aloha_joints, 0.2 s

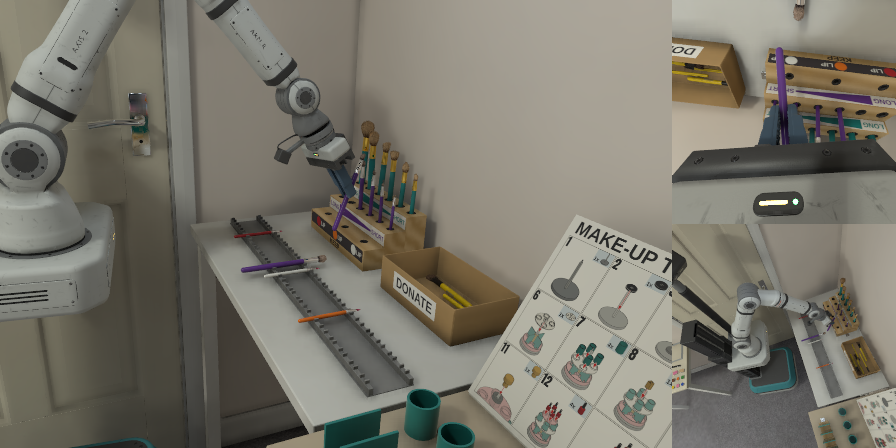R joints -4 25 115 -8 10 -7, 641 31 170, 50 1 -87, -26 95 -14, 9. Torso joints 467. Camera 259 -1057 522, 29 89 -35, 95 -30 4
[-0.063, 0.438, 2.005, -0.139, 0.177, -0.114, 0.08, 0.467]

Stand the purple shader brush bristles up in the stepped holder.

[-0.145, 0.448, 2.034, -0.070, -0.012, -0.097, 0.00, 0.467]
